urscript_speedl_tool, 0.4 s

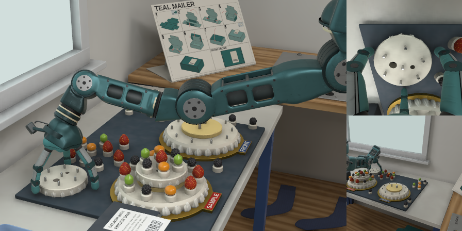R -260 653 1103, -1 100 0, 78 0 62, 145, tips 0 -81 152, 70 41 153, -70 40 153. Base. Camera 684, 0 40 92, 100 -1 0

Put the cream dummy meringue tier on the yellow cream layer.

speedl(in_tool([0.000, 0.000, 0.000, 0.00, 0.00, 0.00]), a=5)
rq_move(29)
set_thumb([0.000, 0.008, 0.000])
set_index([-0.013, -0.008, 0.001])
set_middle([0.015, -0.008, 0.001])
set_base([0.000, 0.000, 0.000])
